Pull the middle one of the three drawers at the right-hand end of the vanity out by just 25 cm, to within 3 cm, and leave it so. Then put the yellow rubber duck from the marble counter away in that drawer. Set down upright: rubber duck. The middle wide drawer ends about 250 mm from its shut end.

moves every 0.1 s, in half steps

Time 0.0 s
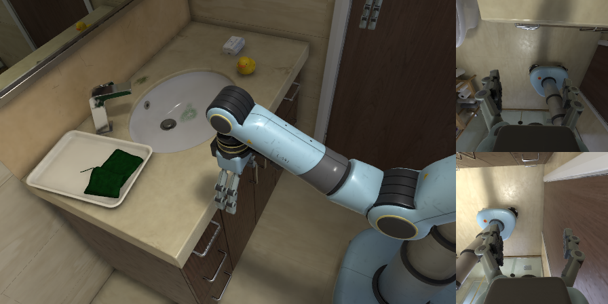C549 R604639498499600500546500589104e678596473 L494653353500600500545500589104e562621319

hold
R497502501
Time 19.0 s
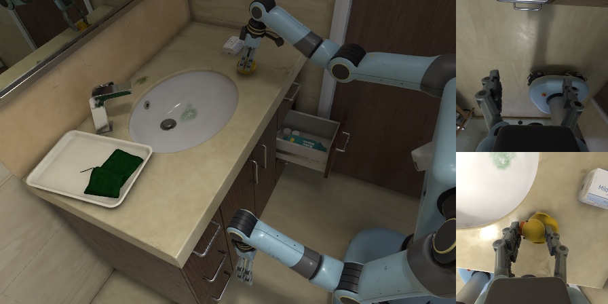C549 R502680512472595514519491598046e580653461 L500755350512599494545500589104e563715318

R512472493
R513464491
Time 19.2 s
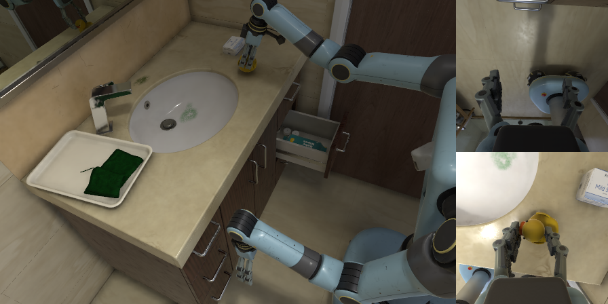C549 R504677512471595514519491598046e580654462 L500755350512599494545500589104e563715318

R512470493
R506482496
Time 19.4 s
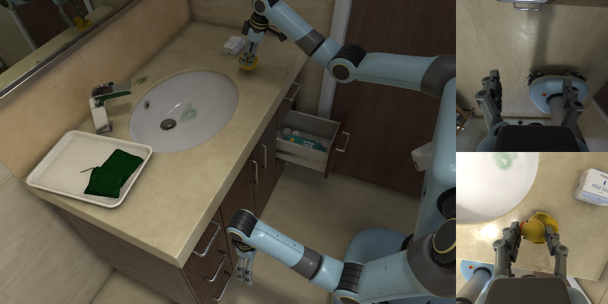C549 R505674511471595514519491598046e580654462 L500755350512599494545500589104e563715318

hold
hold
hold
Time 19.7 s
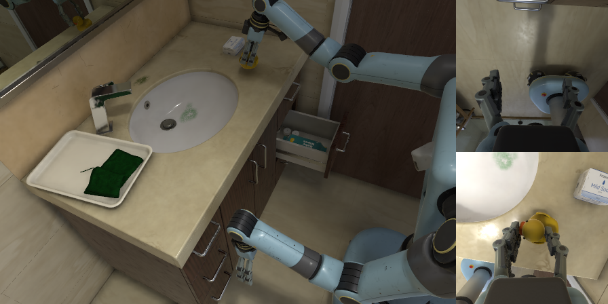C549 R505674511472595514519491598046e580654462 L500755350512599494545500589104e563715318

R517496511503506504500
R535494524504514504500
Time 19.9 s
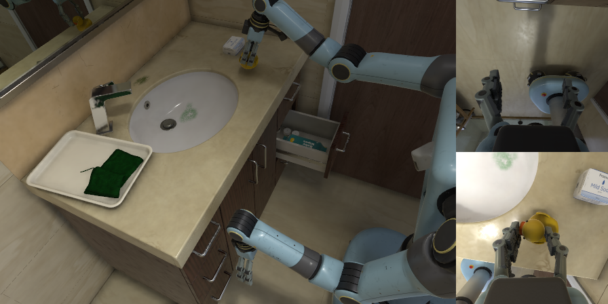C549 R505674511471595514519491598046e581655462 L500755350512599494545500589104e563715318

R558494540507524508500
R572492549507532508500
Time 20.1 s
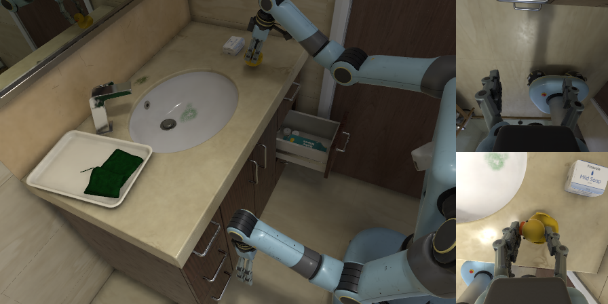C549 R511673515470593519528489595046e584660464 L500755350512599494545500589104e563715318

R583492552508536511500
R586490551510536512500
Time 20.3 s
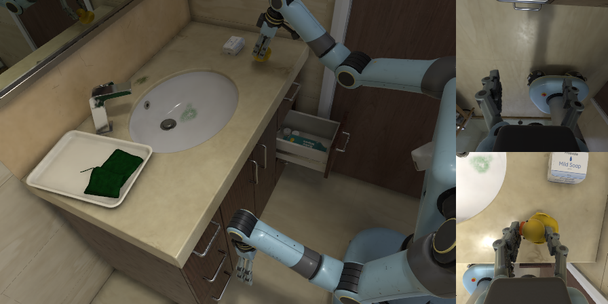C549 R519672521469592526540488591046e590665467 L500755350512599494545500589104e563715318

R590492544513536511500
R592494534511538510500
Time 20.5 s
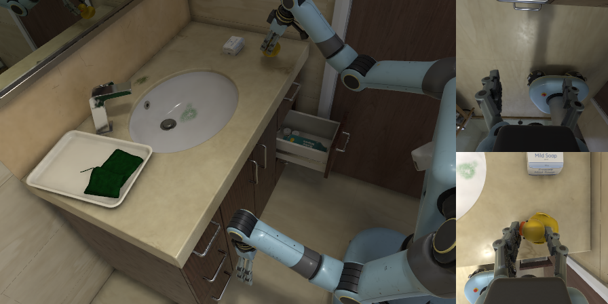C549 R528672525469589533552487584046e596671470 L500755350512599494545500589104e563715318

R592498521513536511500
R593500510513536511500
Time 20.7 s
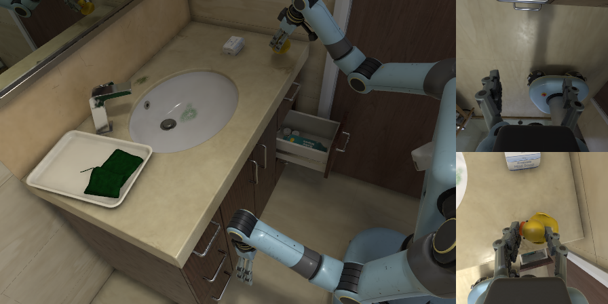C549 R535671528470587539560486578046e604676473 L500755350512599494545500589104e563715318

R592508499512536512500
R591516487509536513500
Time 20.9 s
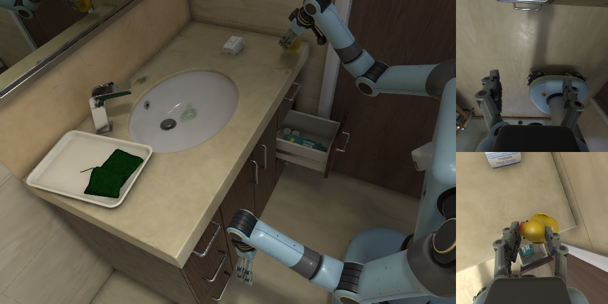C549 R547672528471583548573486567046e612681474 L500755350512599494545500589104e563715318

R586532475507536512500
R577544467503536513500
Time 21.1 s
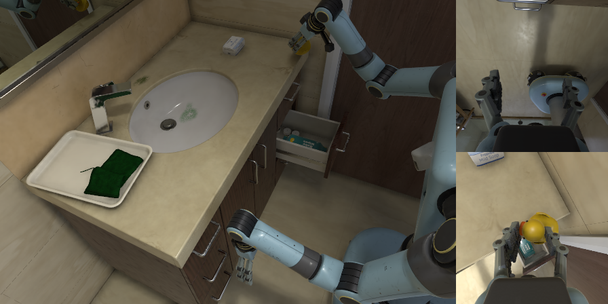C549 R555674526474580554581488558046e622686475 L500755350512599494545500589104e563715318

R563562467496538513500
R551574469491538513500
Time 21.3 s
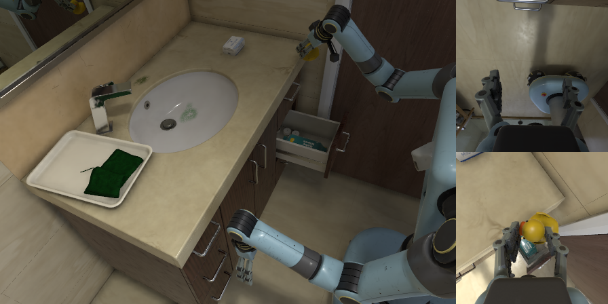C549 R562680522477579557588492547046e631690475 L500755350512599494545500589104e563715318

R540582477488536512500
R531584482485536508500
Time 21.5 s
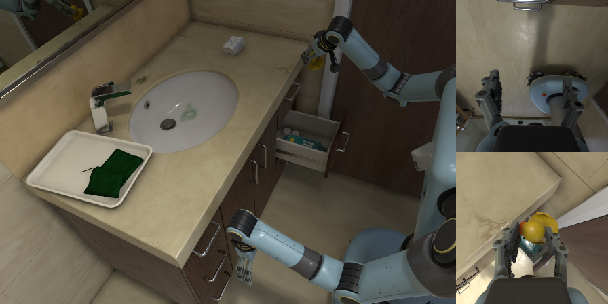C549 R565686520479579557592497538046e637694473 L500755350512599494545500589104e563715318

R526588488482536505500
R521590493482536505500
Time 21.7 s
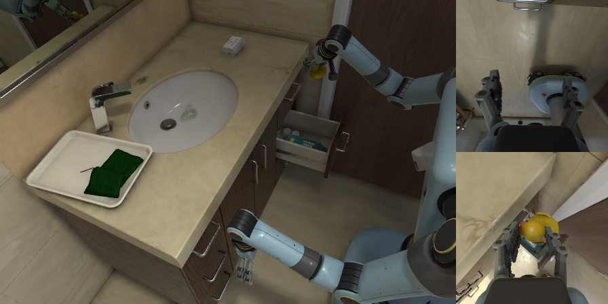C549 R569697518486583554597502523046e639697470 L500755350512599494545500589104e563715318

R520590496483534503500
R520590496483534503500
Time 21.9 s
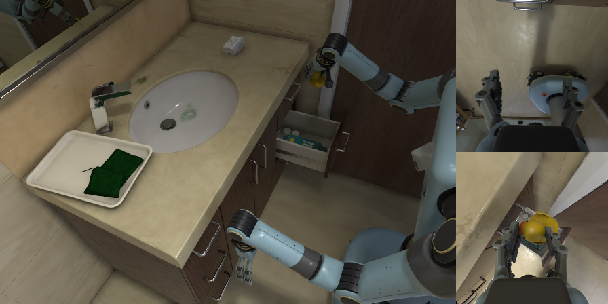C549 R570704518490585551599504514046e640699468 L500755350512599494545500589104e563715318

R518592495482536500500
R518594495483536498500
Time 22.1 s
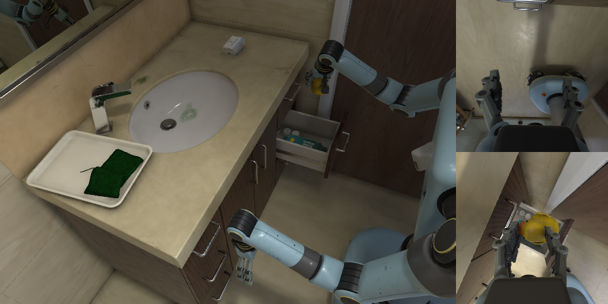C549 R572714518495588547600505502046e641701466 L500755350512599494545500589104e563715318

R517594493485536495500
R519596489485534495500
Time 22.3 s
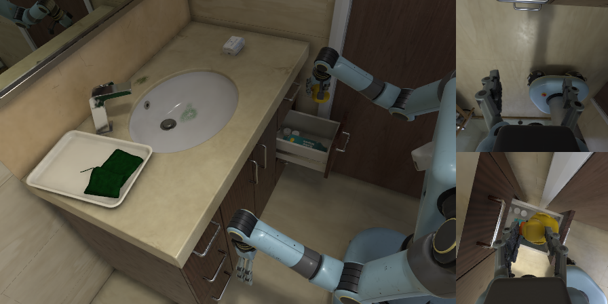C549 R574726518504592540599503485046e639703463 L500755350512599494545500589104e563715318

R521598486486534493500
R522600486486534493500
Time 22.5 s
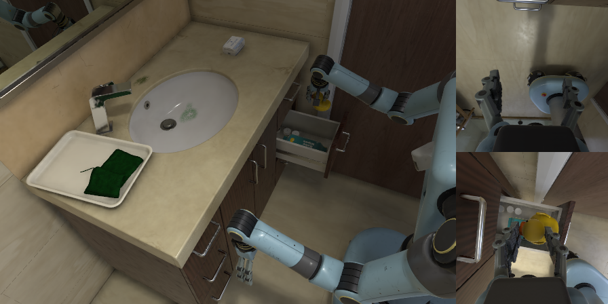C549 R576736516510593534596499473046e638705460 L500755350512599494545500589104e563715318

R521598493488528492500
R521594502492520494500
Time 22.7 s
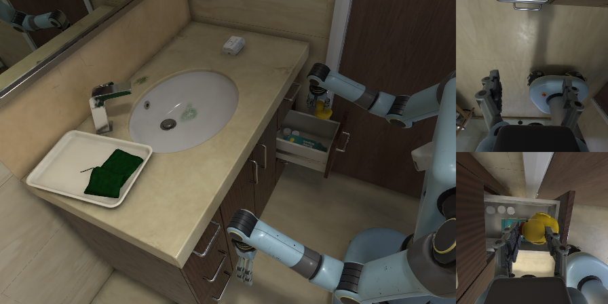C549 R578747515517594528593495463046e636706458 L500755350512599494545500589104e563715318

R521586512495512497500
R518576518
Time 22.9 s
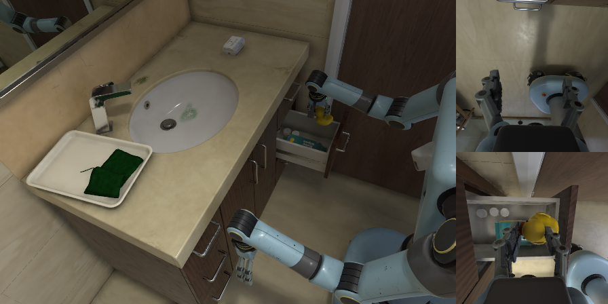C549 R581756516520595525591492459046e635706457 L500755350512599494545500589104e563715318

R514556518
R508538511
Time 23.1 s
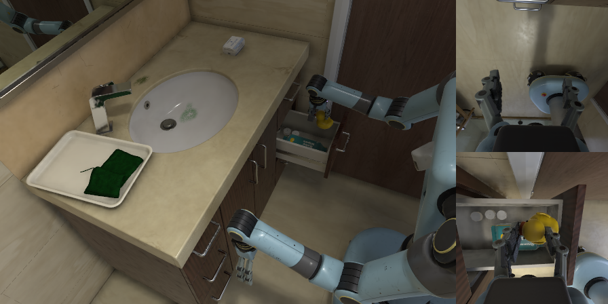C549 R582763518520595524590492458046e635706457 L500755350512599494545500589104e563715318

R504516506
hold
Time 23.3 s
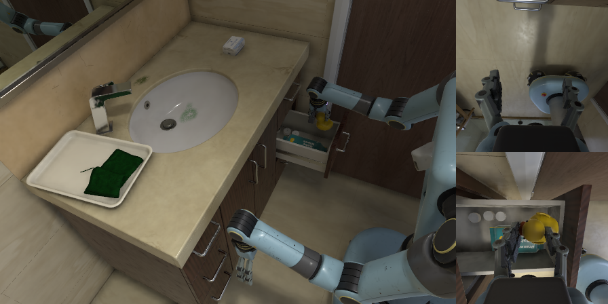C549 R582765519519595525591492458046e635707457 L500755350512599494545500589104e563715318

hold
hold
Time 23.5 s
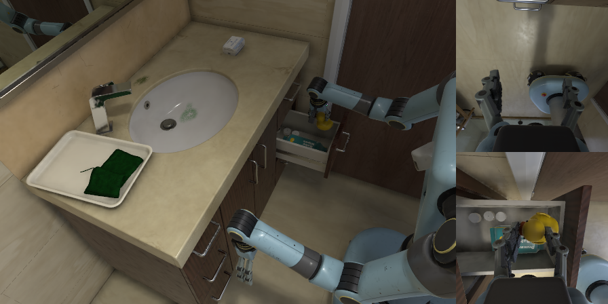C549 R583765519519595525591493459046e635706457 L500755350512599494545500589104e563715318

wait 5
R504518504
R511540510
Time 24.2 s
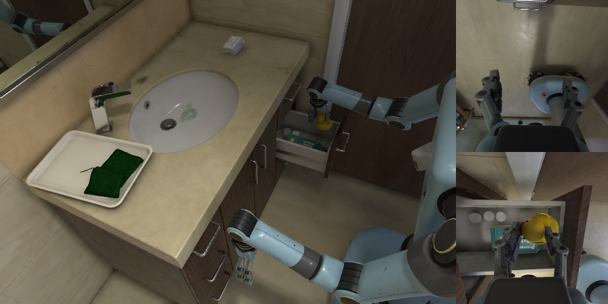C549 R583766519519595525591493459046e635706457 L500755350512599494545500589104e563715318

R518562513
R520568514
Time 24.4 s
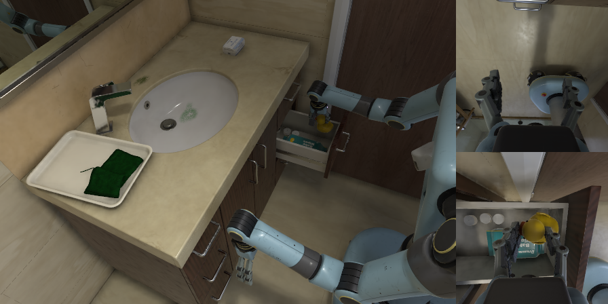C549 R584770520519595525591492458046e635706457 L500755350512599494545500589104e563715318

R516572512
R511568510
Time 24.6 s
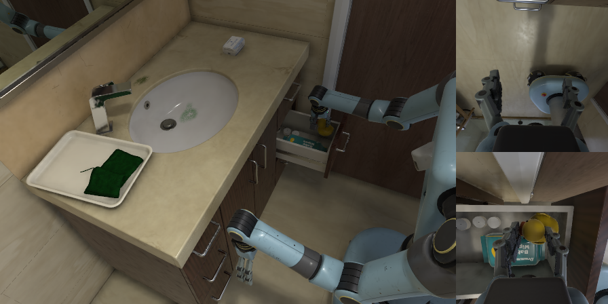C549 R586778522520595525591492458046e633706457 L500755350512599494545500589104e563715318

R506564505
R504558502
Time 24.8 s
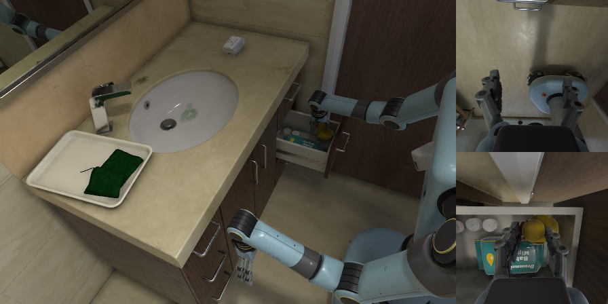C549 R586785523519595524591492459046e630706457 L500755350512599494545500589104e563715318

R502548501
R502538501
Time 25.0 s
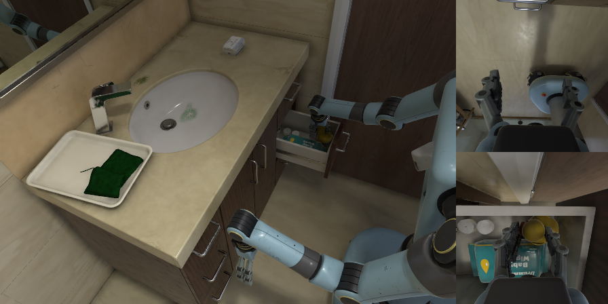C549 R587792523520595525591492459046e627705457 L500755350512599494545500589104e563715318

R499530502
R499524502
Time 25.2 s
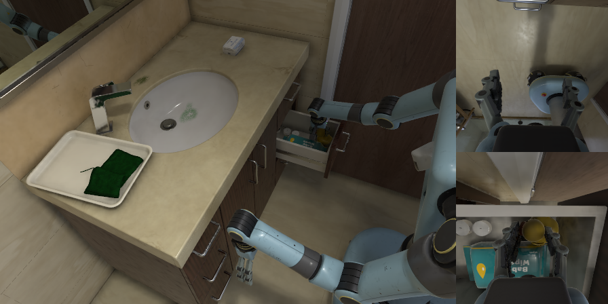C549 R587796523519595525591492459046e624704457 L500755350512599494545500589104e563715318

R502512501
hold
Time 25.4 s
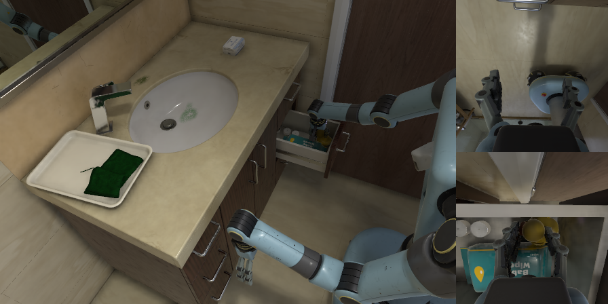C549 R587797523519595525591492459046e622703458 L500755350512599494545500589104e563715318

R502500501
hold
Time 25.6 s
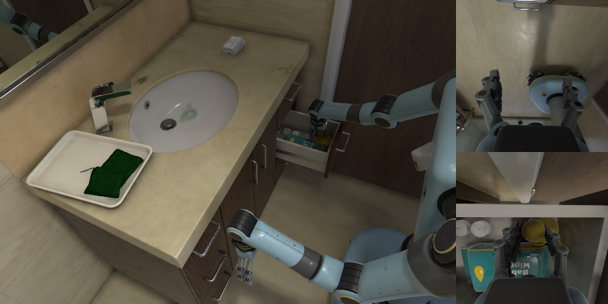C549 R587797523519595525591493459046e622703457 L500755350512599494545500589104e563715318

hold
R502500501502500501514
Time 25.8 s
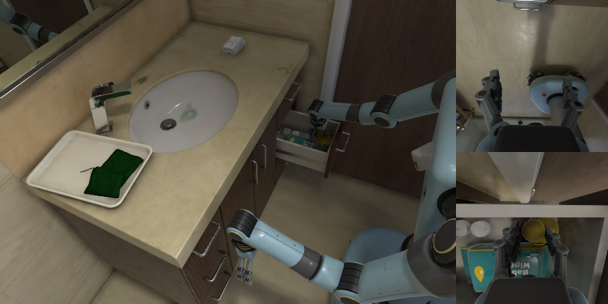C549 R587797523519595525591492459046e622703458 L500755350512599494545500589104e563715318

hold
hold
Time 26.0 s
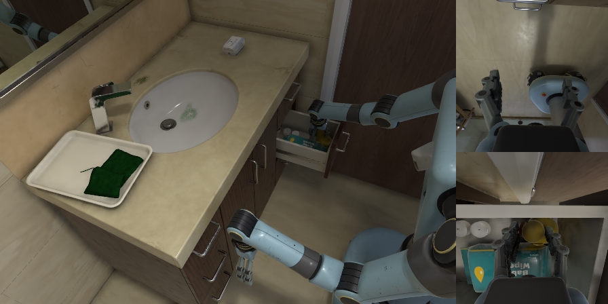C549 R587797523519595525591493459053e623703457 L500755350512599494545500589104e563715318

hold
hold
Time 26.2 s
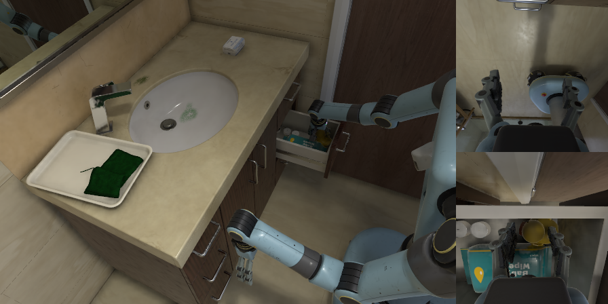C549 R587797523519595526591493459060e623703457 L500755350512599494545500589104e563715318

hold
R499490497
R497474496
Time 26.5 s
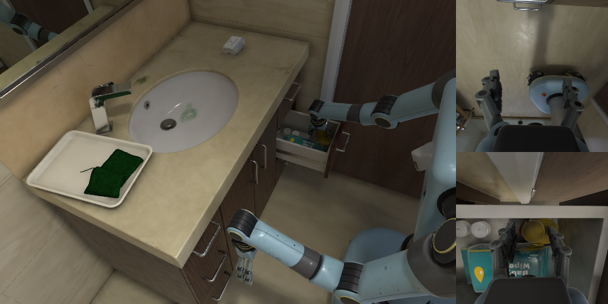C549 R587797523519595525591493459060e623704457 L500755350512599494545500589104e563715318

R497452496
R498432499
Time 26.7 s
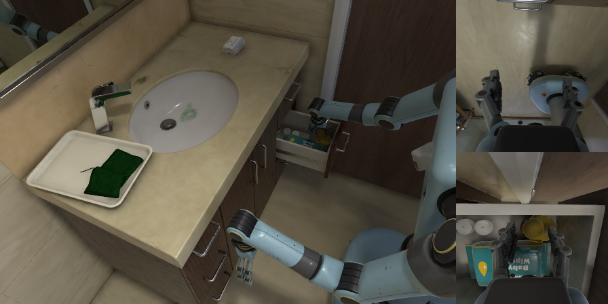C549 R586792522519595526591493459060e627705456 L500755350512599494545500589104e563715318

R497416496
R494404490
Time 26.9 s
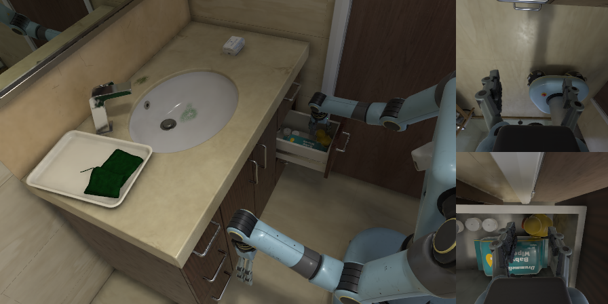C549 R586784522518595526591494459060e632707456 L500755350512599494545500589104e563715318

R489400481
R482400473
